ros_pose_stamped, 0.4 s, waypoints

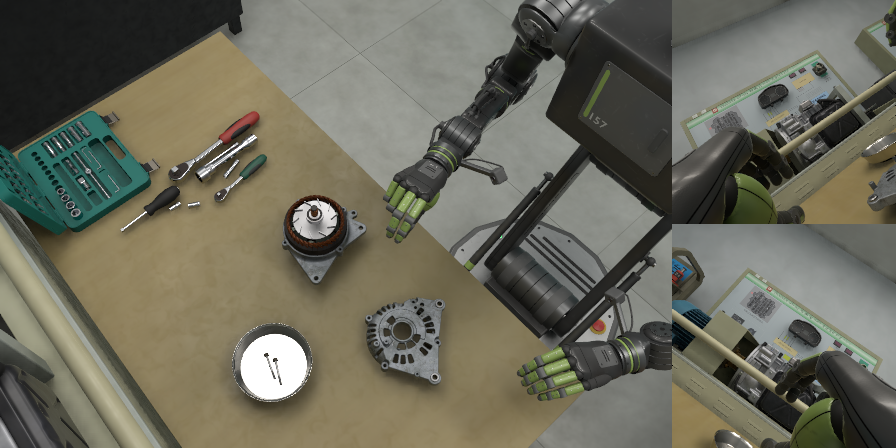R 435 -152 960, 80 19 -57, 55 14 82, 45, tips 15 17 124, 24 77 125, 7 77 125, -10 41 66, -21 39 60. L 424 167 891, 75 -35 -57, -52 24 -82, 29, tips 15 -25 124, 20 -69 125, 4 -69 125, -12 -70 121, -27 -72 110. Camera 855 181 1968, -30 -37 -88, -76 65 -1
right_pose: {position: {x: 0.4352, y: -0.1521, z: 0.9597}, orientation: {x: 0.546, y: 0.698, z: 0.362, w: 0.289}}
right_gripper: {position: 0.0452}
right_thumb: {thumb_x: 0.0150, thumb_y: 0.0166, thumb_z: 0.1245}
right_index: {index_x: 0.0238, index_y: 0.0767, index_z: 0.1254}
right_middle: {middle_x: 0.0066, middle_y: 0.0768, middle_z: 0.1250}
right_ring: {ring_x: -0.0099, ring_y: 0.0405, ring_z: 0.0661}
right_little: {little_x: -0.0211, little_y: 0.0392, little_z: 0.0596}
left_pose: {position: {x: 0.4242, y: 0.1667, z: 0.8907}, orientation: {x: -0.477, y: 0.746, z: -0.393, w: 0.249}}
left_gripper: {position: 0.0293}
left_thumb: {thumb_x: 0.0150, thumb_y: -0.0247, thumb_z: 0.1243}
left_index: {index_x: 0.0205, index_y: -0.0685, index_z: 0.1255}
left_middle: {middle_x: 0.0039, middle_y: -0.0694, middle_z: 0.1253}
left_ring: {ring_x: -0.0122, ring_y: -0.0698, ring_z: 0.1214}
left_little: {little_x: -0.0272, little_y: -0.0722, little_z: 0.1096}

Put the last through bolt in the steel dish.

right_pose: {position: {x: 0.4362, y: -0.1518, z: 0.9574}, orientation: {x: 0.546, y: 0.698, z: 0.362, w: 0.289}}
right_gripper: {position: 0.0447}
right_thumb: {thumb_x: 0.0152, thumb_y: 0.0170, thumb_z: 0.1244}
right_index: {index_x: 0.0237, index_y: 0.0768, index_z: 0.1254}
right_ring: {ring_x: -0.0099, ring_y: 0.0406, ring_z: 0.0658}
right_little: {little_x: -0.0208, little_y: 0.0393, little_z: 0.0596}
left_pose: {position: {x: 0.4245, y: 0.1666, z: 0.8906}, orientation: {x: -0.477, y: 0.746, z: -0.393, w: 0.248}}
left_gripper: {position: 0.0291}
left_thumb: {thumb_x: 0.0153, thumb_y: -0.0247, thumb_z: 0.1243}
left_index: {index_x: 0.0204, index_y: -0.0687, index_z: 0.1255}
left_middle: {middle_x: 0.0041, middle_y: -0.0687, middle_z: 0.1254}
left_little: {little_x: -0.0272, little_y: -0.0724, little_z: 0.1097}
